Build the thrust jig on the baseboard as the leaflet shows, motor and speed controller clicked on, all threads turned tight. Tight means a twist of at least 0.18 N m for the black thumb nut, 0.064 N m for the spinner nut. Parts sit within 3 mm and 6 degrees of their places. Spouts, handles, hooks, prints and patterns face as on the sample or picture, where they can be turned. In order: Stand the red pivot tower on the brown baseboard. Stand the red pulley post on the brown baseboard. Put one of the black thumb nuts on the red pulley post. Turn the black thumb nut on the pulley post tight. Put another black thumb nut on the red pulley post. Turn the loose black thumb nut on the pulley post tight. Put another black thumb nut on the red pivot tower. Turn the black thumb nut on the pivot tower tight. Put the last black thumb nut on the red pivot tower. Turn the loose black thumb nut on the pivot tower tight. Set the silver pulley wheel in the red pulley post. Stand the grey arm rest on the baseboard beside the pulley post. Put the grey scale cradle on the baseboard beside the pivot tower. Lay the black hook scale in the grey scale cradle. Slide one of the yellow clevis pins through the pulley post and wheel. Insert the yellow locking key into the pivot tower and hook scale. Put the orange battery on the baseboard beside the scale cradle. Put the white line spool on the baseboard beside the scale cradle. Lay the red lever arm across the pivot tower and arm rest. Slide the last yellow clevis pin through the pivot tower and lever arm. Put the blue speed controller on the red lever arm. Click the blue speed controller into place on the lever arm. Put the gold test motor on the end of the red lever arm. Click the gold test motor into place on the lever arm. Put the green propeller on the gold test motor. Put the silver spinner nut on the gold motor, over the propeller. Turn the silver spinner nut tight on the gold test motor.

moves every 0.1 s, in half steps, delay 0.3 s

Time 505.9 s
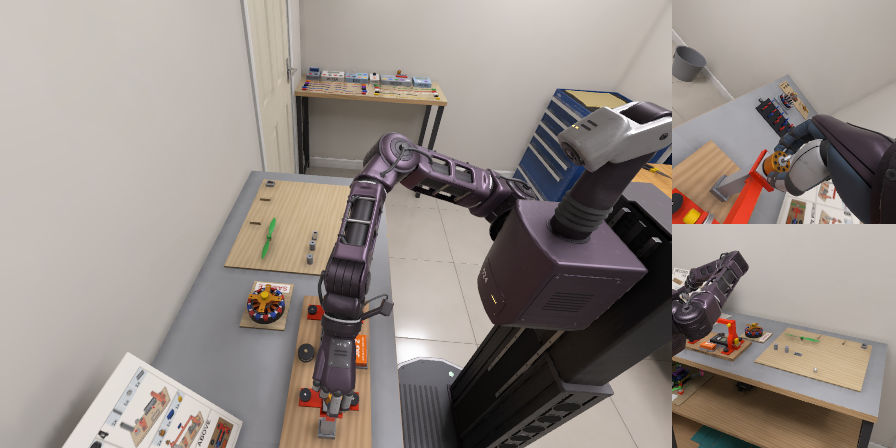C542 R506641300487598489499488401022t512521604i520555606m505555605r491536547l482536543e531579387

R497506495510502489500e494528483
R499504496
hold
R501502498
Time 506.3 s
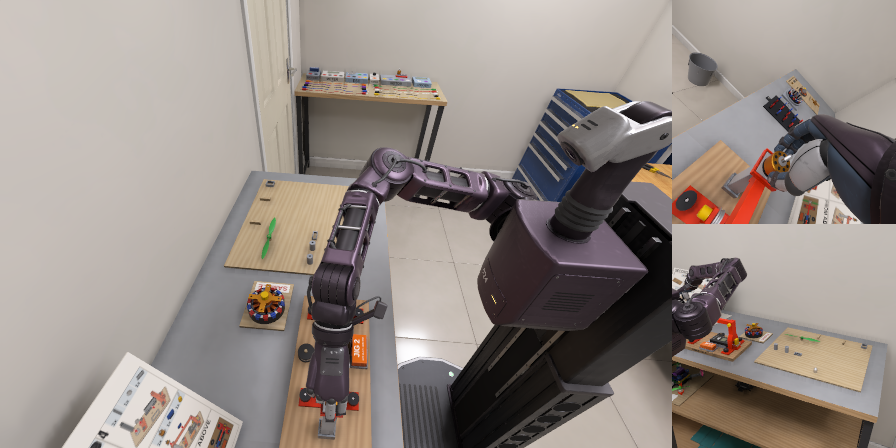C542 R505642299497600498498498400022t511521604i520555606m505555605r491536547l482536543e529585384

hold
hold
hold
Rt501506499i500497499m500497499
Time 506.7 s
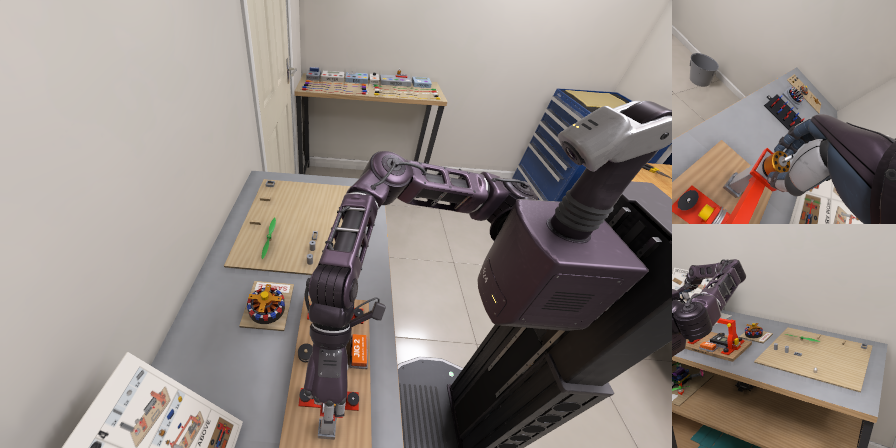C542 R505642299498600499498499400022t511521604i520555605m505555605r491536547l482536543e528587383

Rt501500500i500499500m500499500
Rt500498500i500502500m500502500
Rt500496500i500504500m500505500
Ri500504500
Ri500504500m500504500
Rt501500500i500503500r500500501l500500502
Rt501501500r500498505l500499503
Rr500499504l501498505
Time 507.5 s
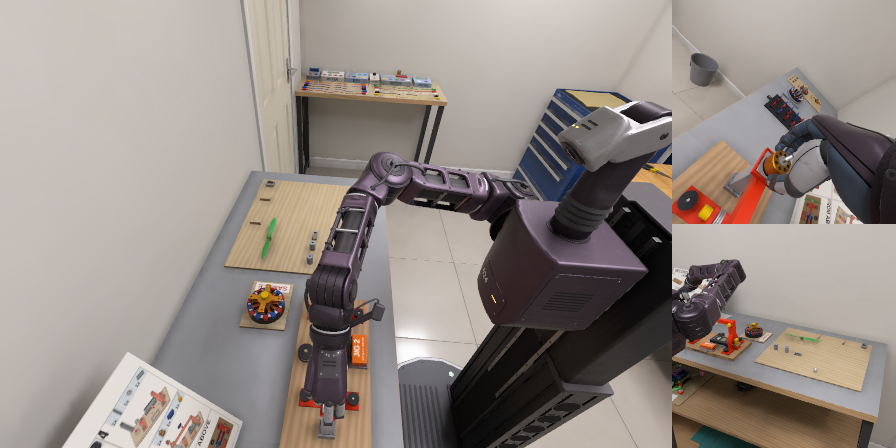C542 R505643299498600499498499400029t511517604i520558605m505559605r491536547l482536543e528587383

Rr500499506l500499503
R502496500e499506502
R502488500r500499504l501499503e499504504
R502480500r500500502l501499503e499502504
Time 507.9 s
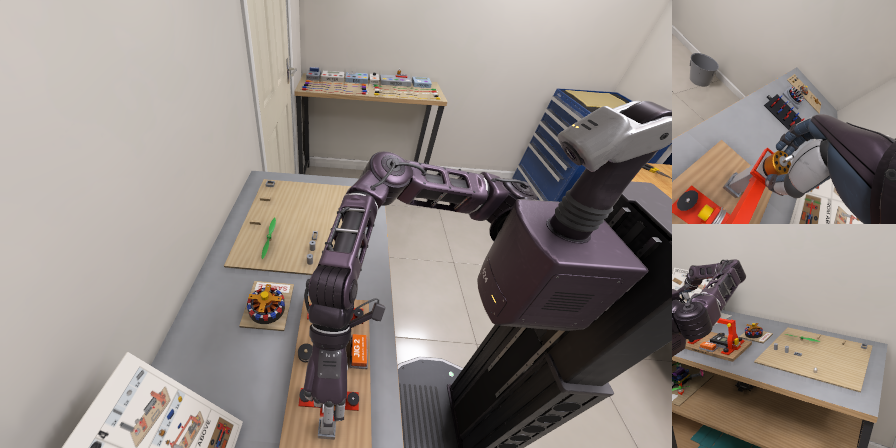C542 R505643299498600499498499400032t512517604i520561606m505561605r491534550l482534546e528587383

R502478500e499502504
R504482499e499502504
hold
hold
